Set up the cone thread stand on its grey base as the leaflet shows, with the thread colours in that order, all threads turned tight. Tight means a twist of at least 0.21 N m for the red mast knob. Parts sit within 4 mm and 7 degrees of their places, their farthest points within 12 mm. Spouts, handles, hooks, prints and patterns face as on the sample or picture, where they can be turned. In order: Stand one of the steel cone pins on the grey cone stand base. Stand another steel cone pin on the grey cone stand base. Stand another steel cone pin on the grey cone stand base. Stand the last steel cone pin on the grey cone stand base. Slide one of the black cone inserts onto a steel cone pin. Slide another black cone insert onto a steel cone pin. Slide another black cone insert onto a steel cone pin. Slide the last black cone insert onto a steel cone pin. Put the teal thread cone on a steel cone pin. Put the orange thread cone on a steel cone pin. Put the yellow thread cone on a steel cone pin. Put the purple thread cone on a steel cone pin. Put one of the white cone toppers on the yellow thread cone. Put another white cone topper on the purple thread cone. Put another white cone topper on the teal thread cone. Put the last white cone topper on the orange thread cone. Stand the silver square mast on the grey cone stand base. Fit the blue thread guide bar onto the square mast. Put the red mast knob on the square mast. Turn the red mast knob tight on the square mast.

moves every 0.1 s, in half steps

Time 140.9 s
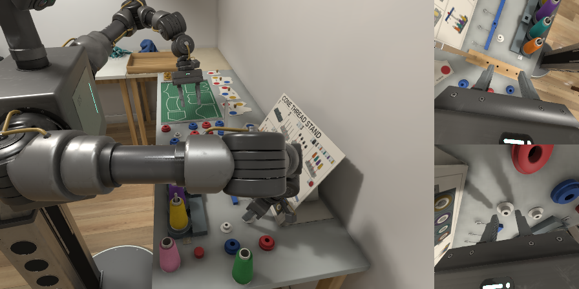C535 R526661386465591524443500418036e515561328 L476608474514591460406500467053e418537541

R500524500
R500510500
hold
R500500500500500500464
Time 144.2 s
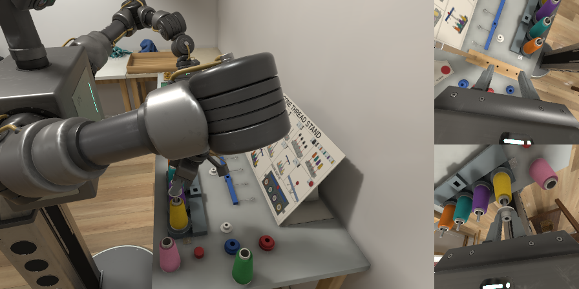C535 R472624377458591503492500400021e508530318 L476608474514590460406500467053e418537541

R500520500
R498522499
R500522500
R500526500
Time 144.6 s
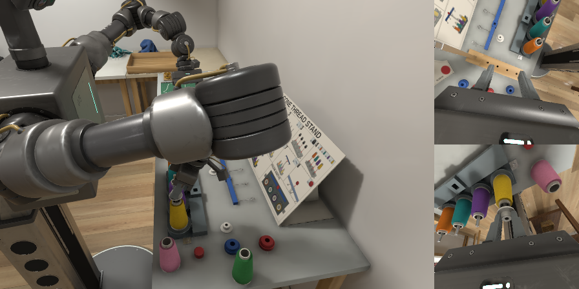C535 R472628377458591503492500400021e509533319 L476608474514590460406500467053e418537541

R500528500
R500528500
R500524500
R500516500
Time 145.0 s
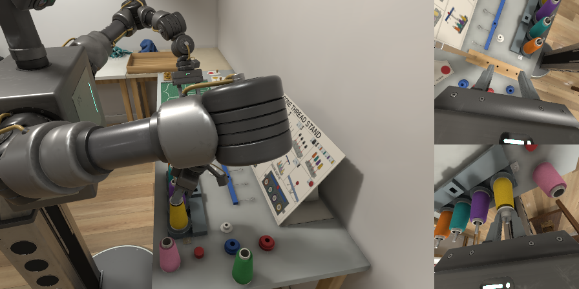C535 R472632377458590503492500400021e510537320 L476608474514590460406500467053e418537541

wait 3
R500506500
R500504500501500498515
hold
hold
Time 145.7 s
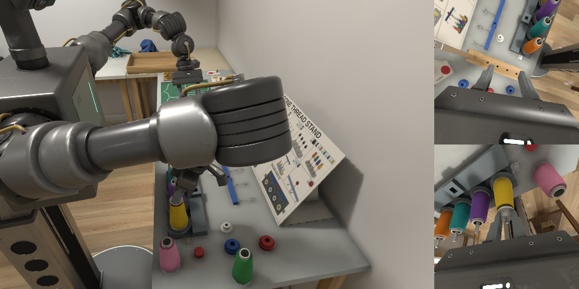C535 R472632377458591503492500400026e510537320 L476608474514590460406500467053e418537541

R498504499500500500500
R498496499
R498480499
R503464499e488464489
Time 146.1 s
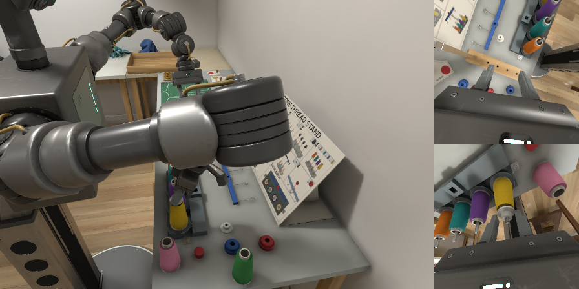C535 R472631377458591503492500400036e510537320 L476608474514590460406500467053e418537541

R514462500500506500500e486464481
R532472500500514500500
R553500500500520500500
R570530499500526500500
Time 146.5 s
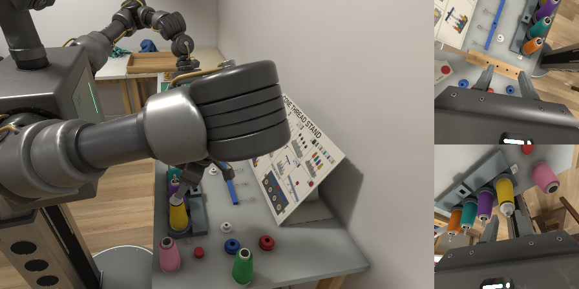C535 R477626377459591507484500401036e508533316 L476608474514590460406500467053e418537541

R580552499500530500500
R582562500500530500500
R580568499500530500500
R576568498500532500500
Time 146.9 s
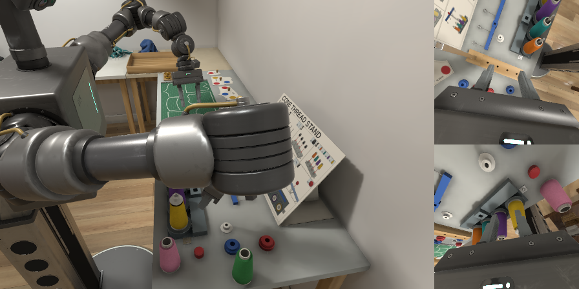C535 R494638377460590515464500407036e511543312 L476608474514590460406500467053e418537541

R570568499499530497500
R565566500499528497500
R548556501501522498500
R532540500501516498500
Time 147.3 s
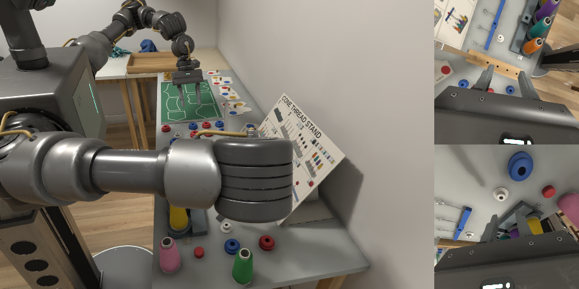C535 R507651377464590522447500415036e512553311 L476608474514591460406500467053e418537541

R514520500501508498500e502508501
R504508501e501498503
hold
R499500502
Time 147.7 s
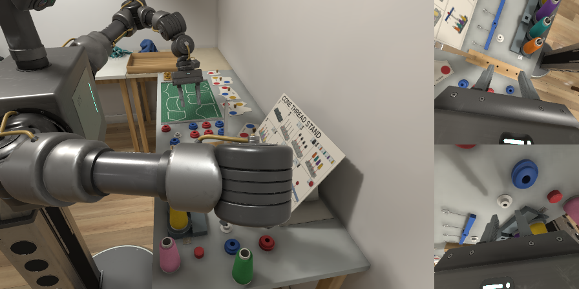C535 R508654377465591524444500417036e513554312 L476608474514590460406500467053e418538541

hold
hold
R498520499
R498542499
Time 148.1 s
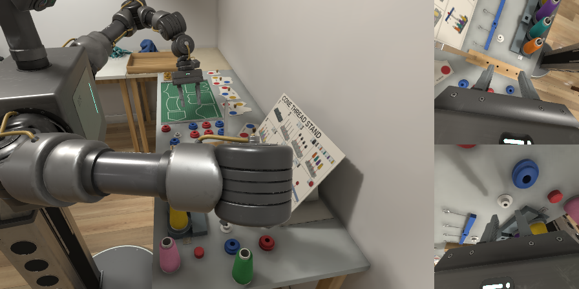C535 R508655377465591524444501417036e513555312 L476608474514590460406500467053e418538541

R500550500
R502544501
R500526500
hold
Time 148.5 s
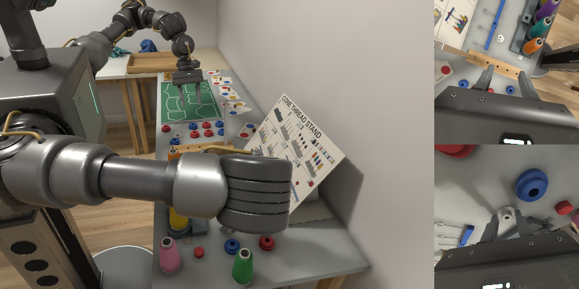C535 R508664377465591524444500417036e514561314 L476608474514591460406500467053e418538541

hold
R498500499500502500464
R500500500
hold
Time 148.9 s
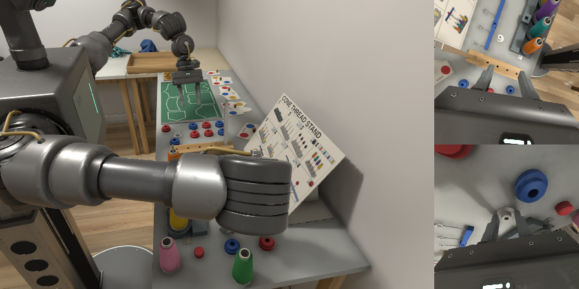C535 R508664377465591524443500418026e513561313 L476608474514590460406500467053e418538541

hold
hold
hold
R500496500
R500480500
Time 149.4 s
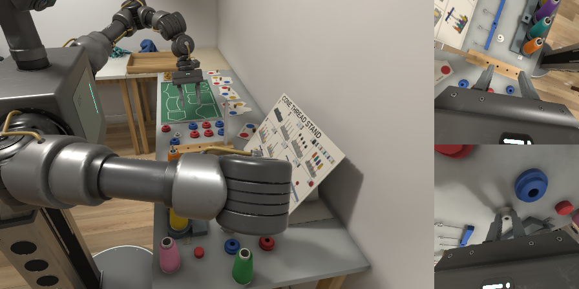C535 R508663377465591524443500418021e513561313 L476608474514590460406500467053e418538541

R497460501500498500500
R492434504500494500500
R482418509500492500500
R468410515499490502500
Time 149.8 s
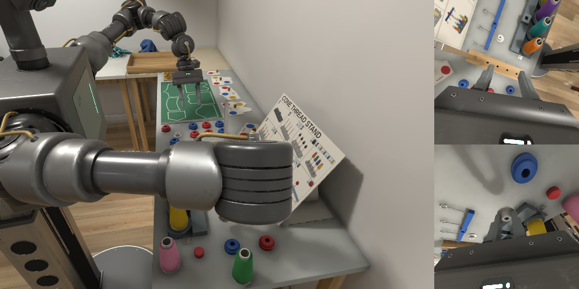C535 R506650378465591523446501416021e512553312 L476608474514590460406500467053e418538541

R455412520499488502500
R443416527500486500500
R436424531500488500500
R430432535499488502500e493450524
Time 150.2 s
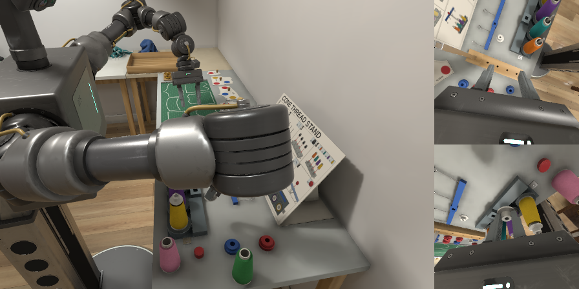C535 R494633384463591520453500411021e511542313 L476608474514590460406500467053e418538541

R427436537499488502500e493452532
R423442540500488500500e494458534
R420450540502488501500e494468542
R418464539501488503500e496474548
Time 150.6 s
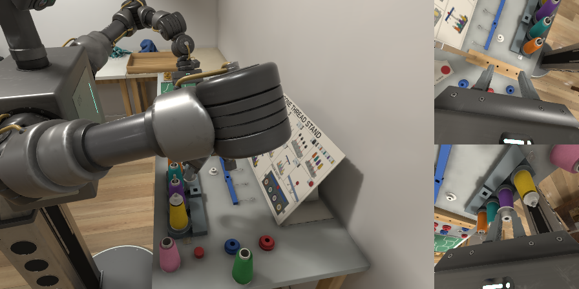C535 R479622392462591516461500408021e509534320 L476608474514591460406500467053e418537541

R425478536499490502500
R445502528500492500500
R466516518502494501500
R486518507
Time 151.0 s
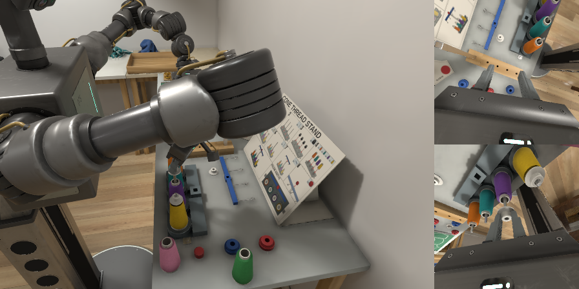C535 R468623397460591514466500406021e509533330 L476608474514590460406500467053e418537541

hold
hold
hold
R498500499
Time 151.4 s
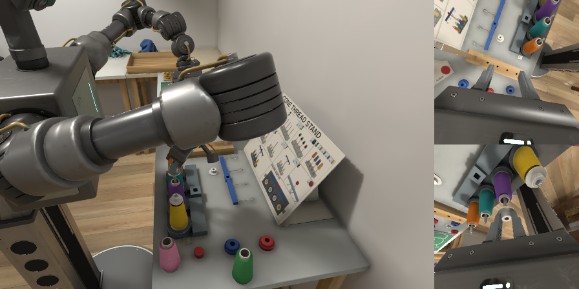C535 R468623397460590514466500406021e510534330 L476608474514590460406500467053e418537541

R500502500
R501508498
R500514500
R498518499
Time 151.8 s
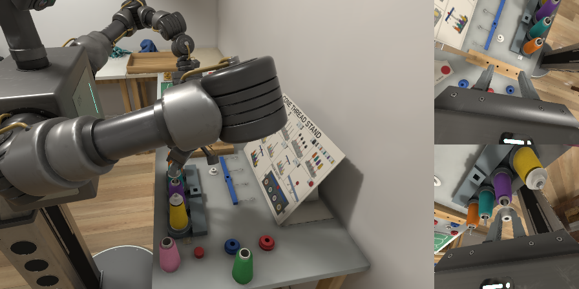C535 R468625396460590514466500406021e510535330 L476608474514591460406500467053e418537541

R500520500
R500522500
R500524500
R500526500
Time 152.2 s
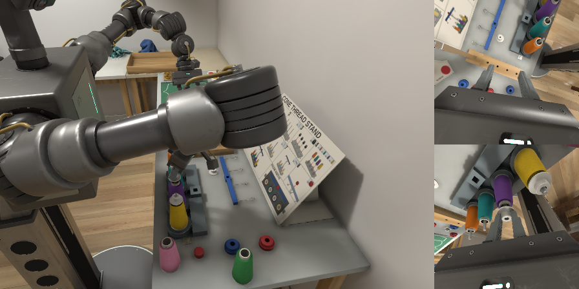C535 R468629396460590514466500406021e511538331 L476608474514590460406500467053e418537541

R500526500
R500526500
R500520500
R500512500
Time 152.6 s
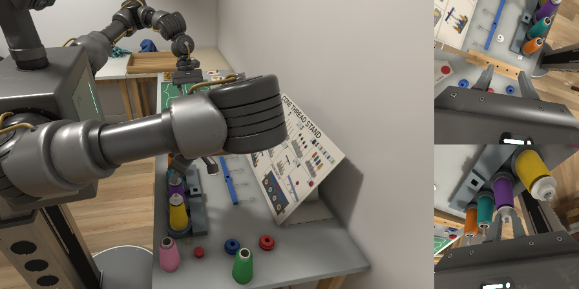C535 R468632396460590515466500406021e512541332 L476608474514590460406500467053e418537541

hold
hold
R500506500
R500504500499500497515
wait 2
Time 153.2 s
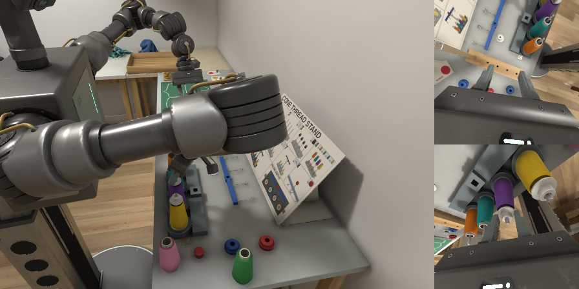C535 R468633397460591514466500406036e512541333 L476608474514590460406500467053e418538541

hold
R498498499
R498482499
R502462501
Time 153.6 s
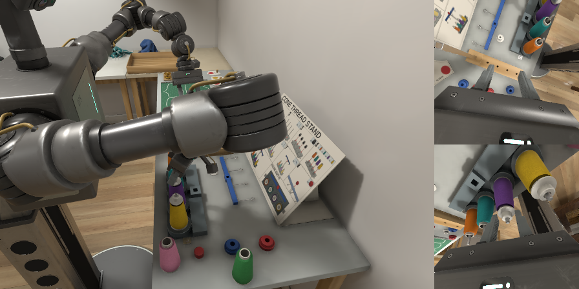C535 R468632397461591514467500406036e512540333 L476608474514590460406500467053e418537541

R510446514
R520446531e485454512
R537472556
R550504577
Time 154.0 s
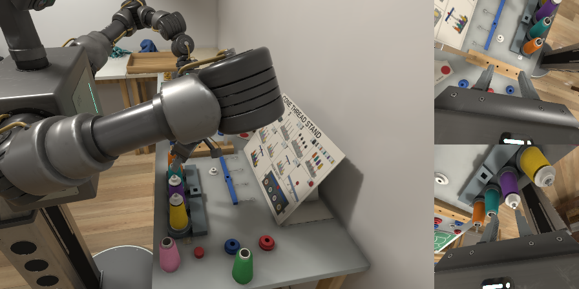C535 R472622402461591514466501406036e509533335 L476608474514591460406500467053e418537541

R554534587499500502500
R556548586
R553558582
R552564581
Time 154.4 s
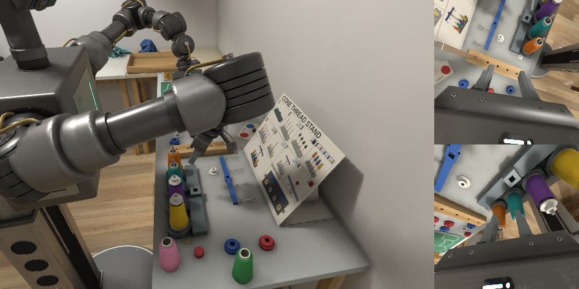C535 R483631420460591514467499406036e510540351 L476608474514591460406500467053e418537541

R548568578
R550570577
R547570573
R542568567
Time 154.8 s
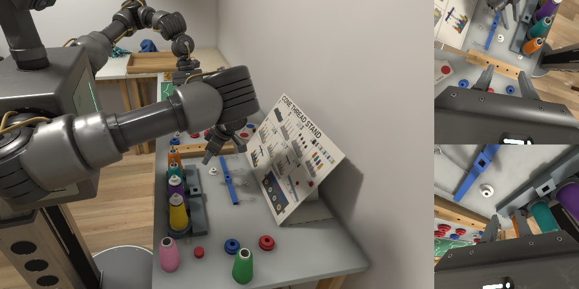C535 R493644435460590514467499406036e506551369 L476608474514591460406500467053e418537541

R531560550
R521546533
R510526517
R504510505
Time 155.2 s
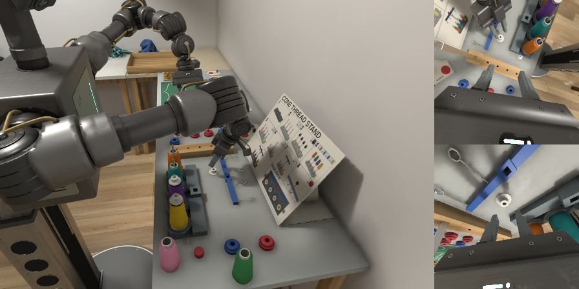C535 R497653443460591514467499406036e502560379 L476608474514590460406500467053e418537541

hold
hold
hold
R500520500
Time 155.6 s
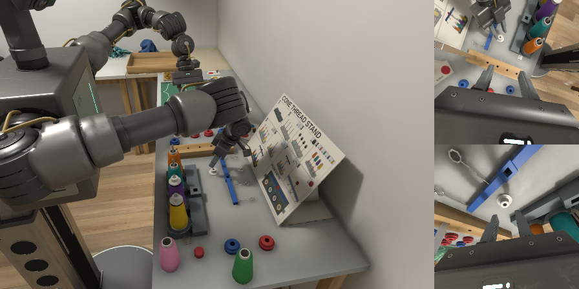C535 R497654443460591514466500406036e502560379 L476608474514590460406500467053e418537541

R500542500
R500552500
R500544500
R500526500
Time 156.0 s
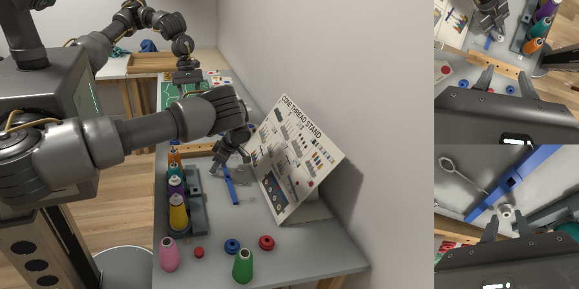C535 R497662443460591514467500406036e502566381 L476608474514590460406500467053e418537541

hold
hold
R498500499500500500464
hold
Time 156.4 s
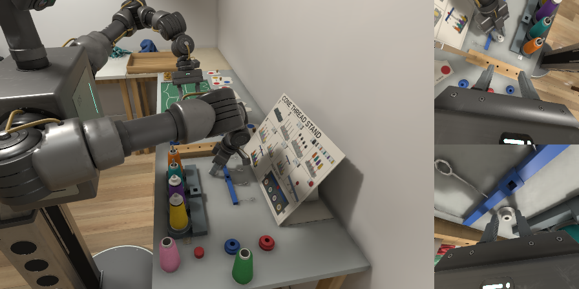C535 R497664443460591514466500406035e501567381 L476608474514590460406500467053e418537541

hold
hold
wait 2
R501496498
R501480498
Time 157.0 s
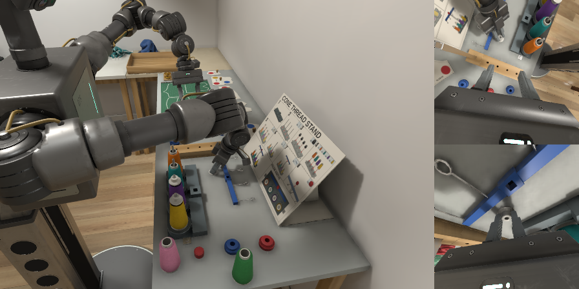C535 R497663443460591514466500406021e502567381 L476608474514590460406500467053e418537541

R498458499
R490428493
R480408484
R466398472
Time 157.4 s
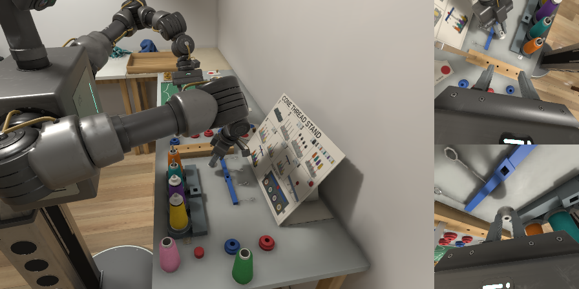C535 R496651442461591514466500406021e504557376 L476608474514590460406500467053e418537541

R454400462
R441406451
R435414446
R427424441
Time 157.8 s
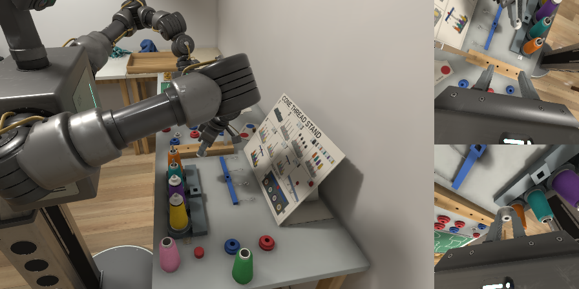C535 R485632433461591514466500406021e507542363 L476608474514590460406500467053e418538541

R423432439
R420448436
R422464437
R440492450
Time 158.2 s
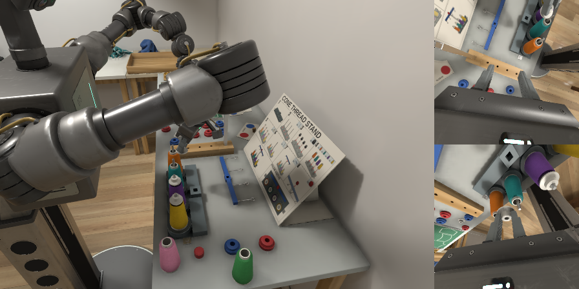C535 R470621420461591514466500406021e508535351 L476608474514590460406500467053e418538541

R459514468
R481520485
R493510496
hold
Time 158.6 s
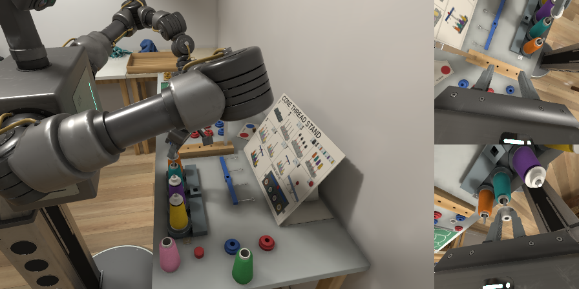C535 R464623416460591514466500406021e509537349 L476608474514590460406500467053e418537541

hold
R500504500
R500510500
R500516500
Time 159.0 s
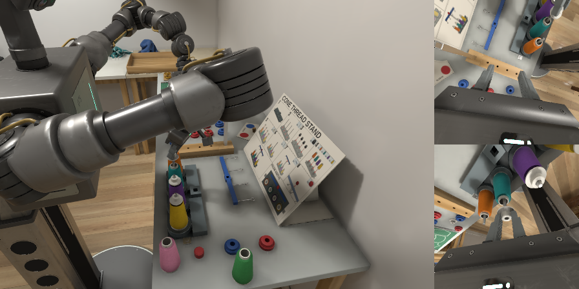C535 R464624416460591514466500406021e509537349 L476608474514590460406500467053e418537541

R500518500
R500522500
R500524500
R500526500
